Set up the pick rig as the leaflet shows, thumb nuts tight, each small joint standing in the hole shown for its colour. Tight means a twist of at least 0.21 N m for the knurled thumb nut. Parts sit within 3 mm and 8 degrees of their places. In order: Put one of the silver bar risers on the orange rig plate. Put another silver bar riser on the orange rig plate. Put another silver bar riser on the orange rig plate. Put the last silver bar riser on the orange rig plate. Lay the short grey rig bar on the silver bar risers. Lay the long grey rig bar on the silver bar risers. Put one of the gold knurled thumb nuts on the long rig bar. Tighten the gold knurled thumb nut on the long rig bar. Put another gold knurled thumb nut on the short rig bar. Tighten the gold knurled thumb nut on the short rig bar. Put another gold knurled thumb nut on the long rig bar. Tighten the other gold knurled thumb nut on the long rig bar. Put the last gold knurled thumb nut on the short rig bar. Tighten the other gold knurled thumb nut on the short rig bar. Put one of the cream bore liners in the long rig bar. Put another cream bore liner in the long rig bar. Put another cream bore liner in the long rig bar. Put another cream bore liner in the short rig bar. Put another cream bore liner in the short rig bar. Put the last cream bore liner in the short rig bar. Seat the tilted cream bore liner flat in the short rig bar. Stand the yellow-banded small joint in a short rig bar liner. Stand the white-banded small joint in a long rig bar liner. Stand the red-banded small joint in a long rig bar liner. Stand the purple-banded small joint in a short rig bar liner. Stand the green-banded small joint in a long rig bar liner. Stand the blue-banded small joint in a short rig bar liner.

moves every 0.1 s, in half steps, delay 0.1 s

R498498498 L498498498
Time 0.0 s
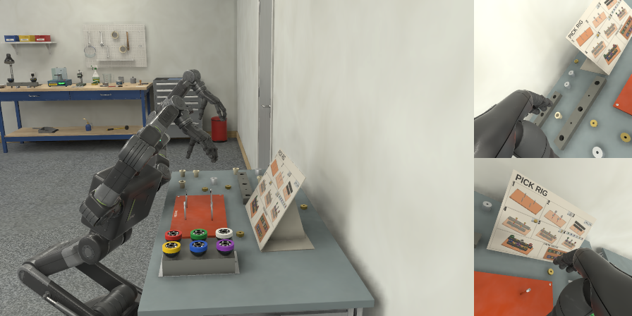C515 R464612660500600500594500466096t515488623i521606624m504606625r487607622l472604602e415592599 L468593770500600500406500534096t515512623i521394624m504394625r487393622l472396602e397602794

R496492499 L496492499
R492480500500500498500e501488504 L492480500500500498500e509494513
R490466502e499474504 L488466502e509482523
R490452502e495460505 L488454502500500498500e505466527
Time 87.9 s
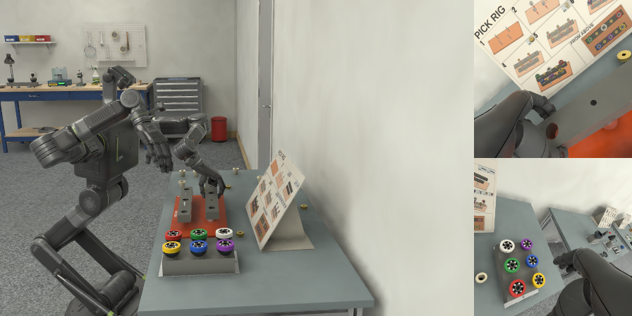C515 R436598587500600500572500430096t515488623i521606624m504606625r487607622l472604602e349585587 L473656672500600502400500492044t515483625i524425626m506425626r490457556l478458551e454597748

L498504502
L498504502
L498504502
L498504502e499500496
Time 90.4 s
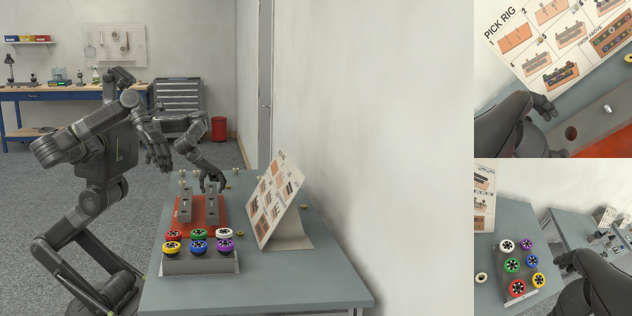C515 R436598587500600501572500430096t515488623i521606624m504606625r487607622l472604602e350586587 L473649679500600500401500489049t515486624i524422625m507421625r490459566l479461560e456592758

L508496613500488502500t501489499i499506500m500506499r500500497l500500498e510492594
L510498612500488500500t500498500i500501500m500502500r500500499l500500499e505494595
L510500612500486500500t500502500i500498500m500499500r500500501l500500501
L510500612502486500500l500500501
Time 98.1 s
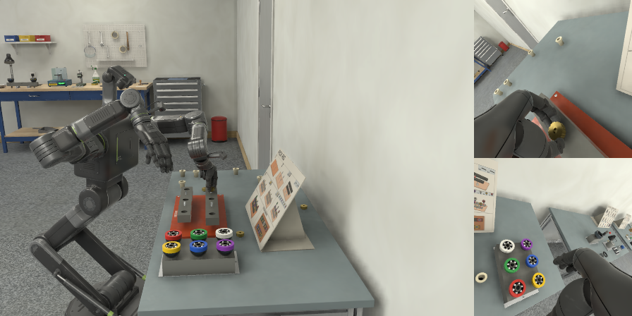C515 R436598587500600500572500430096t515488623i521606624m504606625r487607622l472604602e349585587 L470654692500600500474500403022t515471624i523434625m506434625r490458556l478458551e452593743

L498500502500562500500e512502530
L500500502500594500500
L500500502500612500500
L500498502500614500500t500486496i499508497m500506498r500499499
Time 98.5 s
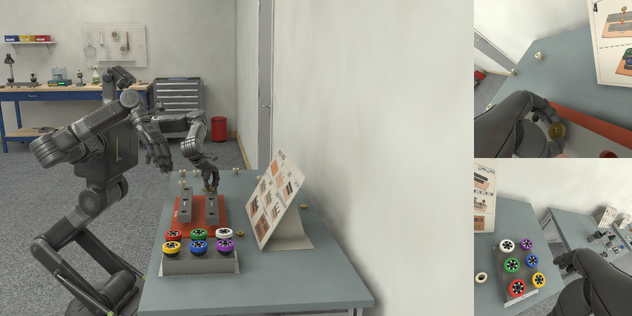C515 R436598587500600500572500430096t515488623i521606624m504606625r487607622l472604602e350585587 L470655692500600500430500429022t515471624i523434625m506434625r490458556l478458551e455591753

L498498502500616500500e513474587
L498500502498616500500
L498498502498616500500e505492599
L498498500500614500500
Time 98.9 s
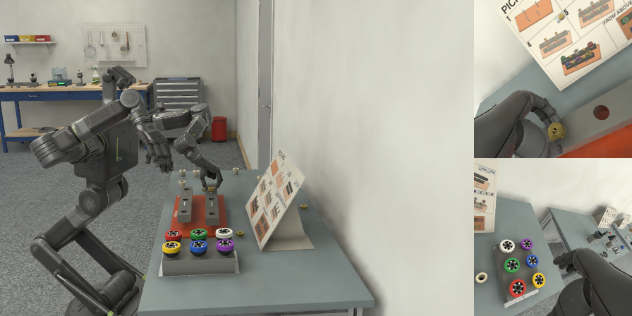C515 R436598587500600500572500430096t515488623i521606624m504606625r487607622l472604602e350585587 L470655692500600500400500493022t514471624i523434625m506434625r490457556l478458551e457588767

L498498500500612500500e496504595
L498498500498608500500
L498498500498596500500
L498498500498584500500
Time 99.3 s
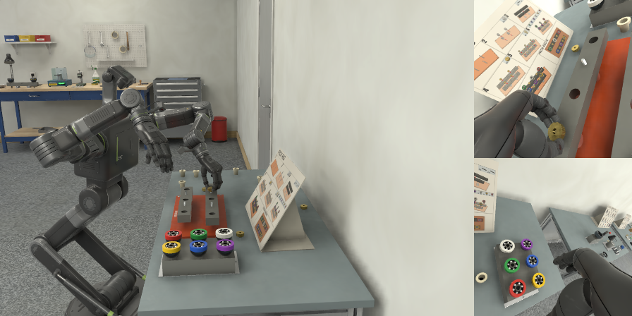C515 R436598587500600500572500430096t515488623i521606624m504606625r487607622l472604602e349585587 L470655692500600501426499567022t514471624i523434625m506434625r490457556l478458551e456588786

L498498500498578500500
L498498500498574500500
L500498498498572500500t503485496e505546505
L498498498498574500500e509572492
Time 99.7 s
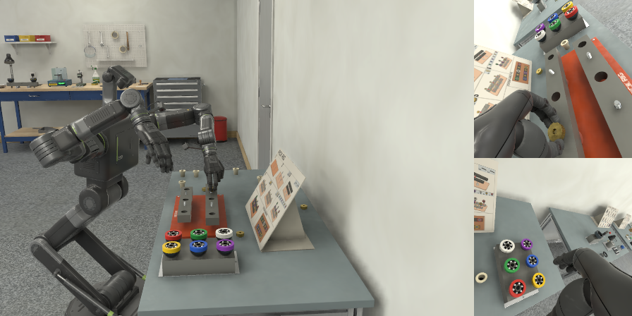C515 R436598587500600500572500430096t515488623i521606624m504606625r487607622l472604602e349585587 L470655692500600501479499598022t513472624i523435624m506435625r490457556l478458551e456595792

L498498498500582500500e509596474
L498498498500594500500e506600450
L496498501500596500500
L496498501500582500500
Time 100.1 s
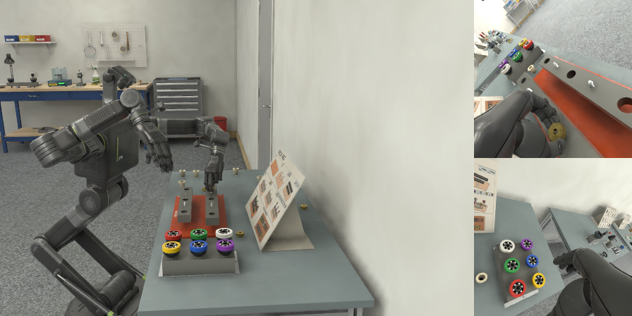C515 R436598587500600500572500430096t515488623i521606624m504606625r487607622l472604602e349585587 L471655692500600501530499595022t516473624i523435624m506436624r490457556l478458551e458609787

L496498499500554500500t500490497i500504499m500502499
L496498501500514500500t500498500i500501500m500501500
L496500501500476500500t499501500i500499500m500499500
L496500503502434500500t499501500i500498500m500498500
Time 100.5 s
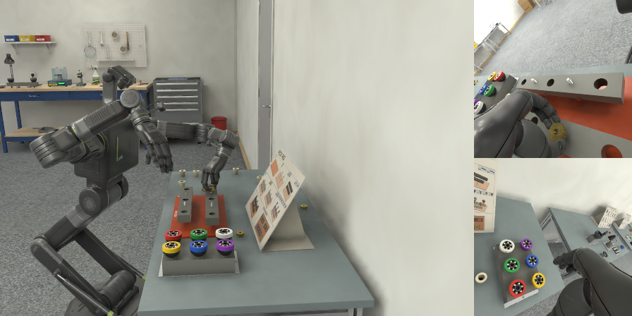C515 R436598587500600500572500430096t515488623i521606624m504606625r487607622l472604602e349585587 L471655691500600500562500579024t516474625i524435625m506436625r490457556l478458551e458613780

L496500503502408500500t500501500i500497500m500497500
L496498503500404500500t501501500i500497500m500496500e494472560
L496498503498410500500i500499500
L498498502498414500500
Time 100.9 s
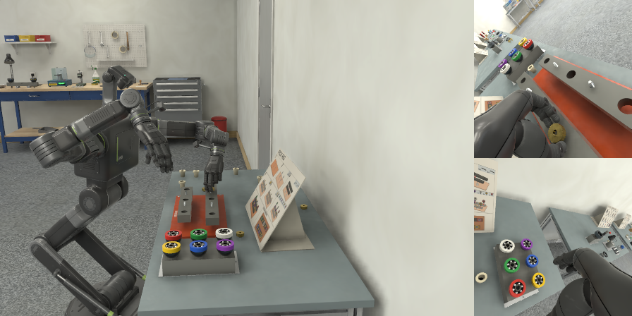C515 R436598587500600500572500430096t515488623i521606624m504606625r487607622l472604602e349585587 L470655691500600501513499599029t515476625i523432625m506433625r490457556l478458551e457610790

L498496502498414500500i500501500e498488509
L498496502500414500500t500501499i500500501m500499500r500501502l500501501
L498498502500408500500t499501500i500499501r500503503l501503503
L500498502500402500500i500498501m500499501r500502506l500501504
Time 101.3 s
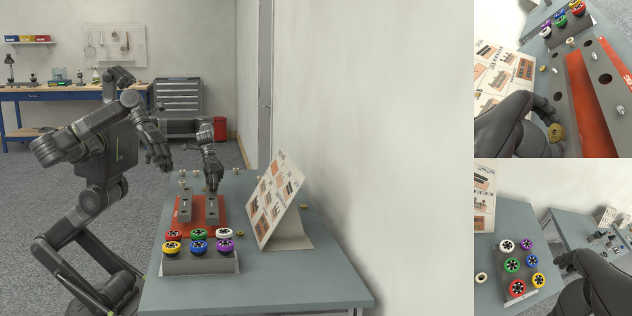C515 R436598587500600500572500430096t515488623i521606624m504606625r487607622l472604602e349585587 L470655692499600500447499585031t516477624i523432625m506431624r490458557l478459551e457606791

L500498500500392500500i500498500m500499501r500501504l500501503
L500498500500386500500r500500503l500499504e510496406
L498498500502384500500r500500502l501501504
L498498502502384500500r500500502l501501504e498480388
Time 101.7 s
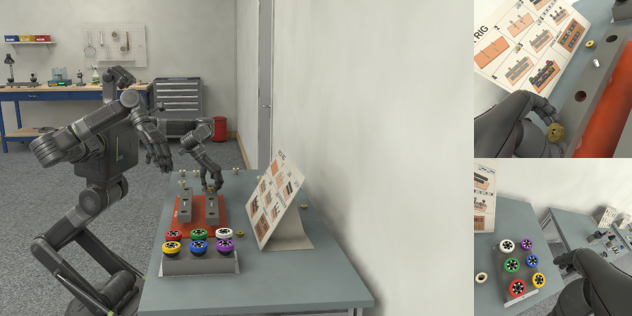C515 R436598587500600500572500430096t515488623i521606624m504606625r487607622l472604602e349585587 L470655691499600499403499525033t515478625i523430625m506430625r490460562l478460556e459606775

L496500503502382502500r500500502e490448388
L499498504504382499500r500500502e480422390
L499496504504384499500r500500502e471422398
L499496504502382500500r500500502e466440401
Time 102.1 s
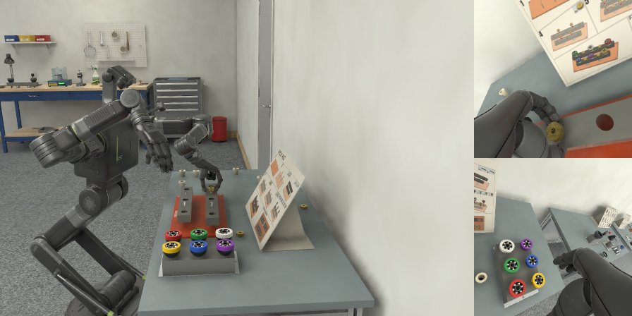C515 R436598587500600500572500430096t515488623i521606624m504606625r487607622l472604602e349585587 L470655691500600499416500445033t515478625i524430625m506430625r490460564l479461559e455594753

L498494502500396500500t500493500i500505500m500505500
L498494502500418502500
L499498504500454502500i500505500m500505500
L496498503500494500500t500498499i500501499m500501499e499512496
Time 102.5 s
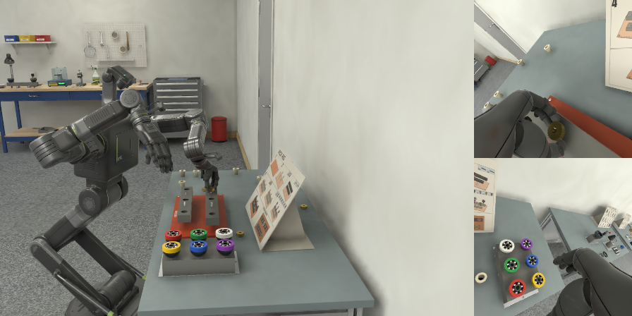C515 R436598587500600500572500430096t515488623i521606624m504606625r487607622l472604602e349585587 L471655692500600500469500405026t515473625i524433626m506432626r490460566l479461559e452593743

L496498503500538500500t501491497i499503499m500504498r500500498l500499499
L498498502500580500500t502485495i499506498m500507497r500500497l501500497
L500498502500606500500t501483495i499509498m500508497
L500498502500616500500r500500497l501500497e514464571
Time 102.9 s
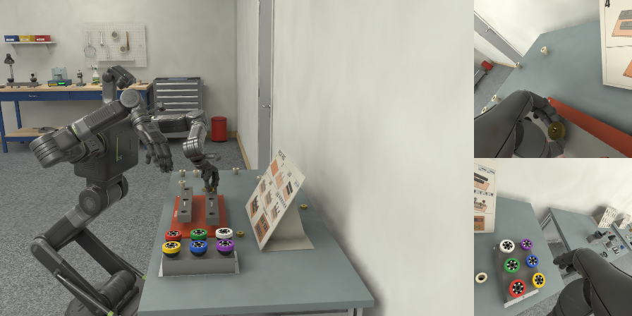C515 R435598587500600500572500430096t515488623i521606624m504606625r487607622l472604602e349585587 L470655691500600500438500422023t516471624i524433625m506433625r490460564l479461558e454591750

L500496502500616500500r500500497l500500497
L500496502500614500500
L500498502498614500500r500500497l500500498e510488602
L500496502498616500500l500499498
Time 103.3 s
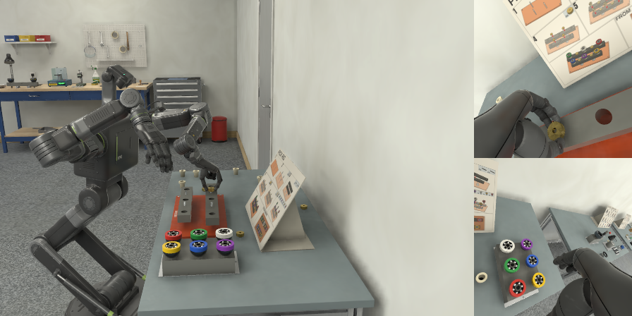C515 R436598587500600500572500430096t515488623i521606624m504606625r487607622l472604602e349585587 L470655692500600501400500493022t515471624i524434625m506434625r491460560l479461554e457586769

L498496500498614500500r499499497
L498496500498610500500e495506589
L498496500498602500500l500499498
L498496500498588500500
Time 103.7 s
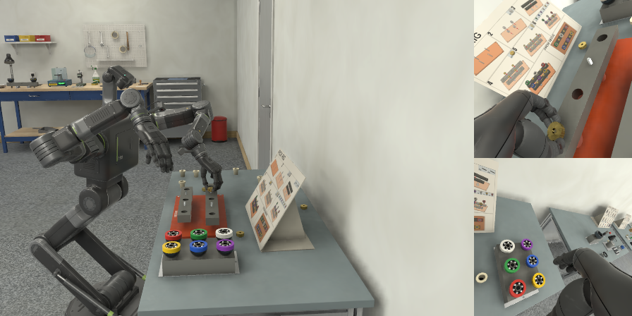C515 R436598587500600500572500430096t515488623i521606624m504606625r487607622l472604602e349585587 L470655692499600501420499560022t515471624i524434625m506434625r490459558l479460553e456587784

L498498500498578500500r500499499l500499499
L498496498498574500500
L500496498498572500500
L498496498498572500500r500498499l500499500e508562500
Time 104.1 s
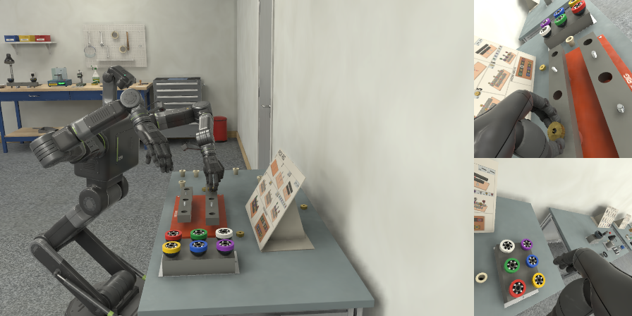C515 R436598587500600500572500430096t515488623i521606624m504606625r487607622l472604602e349585587 L470655692499600501466499594022t515471624i524434625m506434625r490459557l478459551e456589791

L498496498498574500500e510588490
L498496498500586500500e510606467
L498496498500598500500e508592439
L496498499500590500500
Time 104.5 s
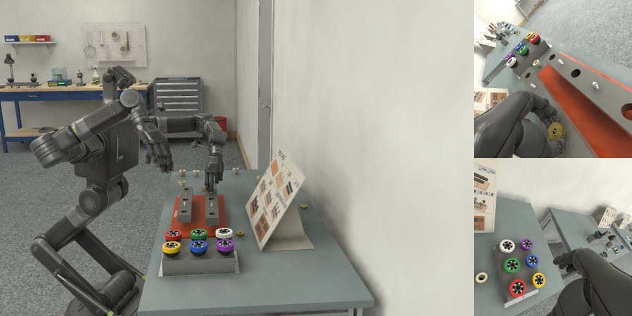C515 R436598587500600500572500430096t515488623i521606624m504606625r487607622l472604602e349586587 L471655692500600501520499598022t516472624i524435625m506435625r490457556l478458551e457605789

L496496499500574502500
L496496499500546502500t498483495i499506498m500504499
hold
L494496501500506500500
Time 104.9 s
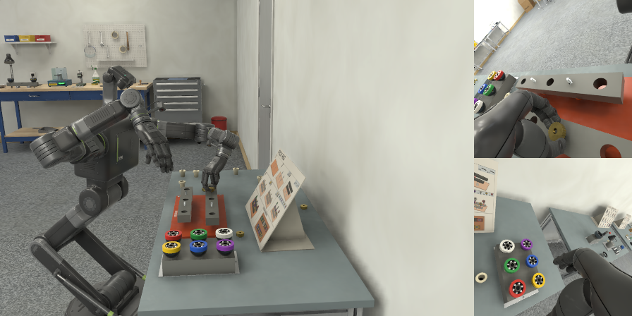C515 R436598587500600500572500430096t515488623i521606624m504606625r487607622l472604602e349585587 L471655692500600500566500576022t517472624i524435625m506435624r490457556l478458551e458612778

hold
L498498502500500500500
hold
hold
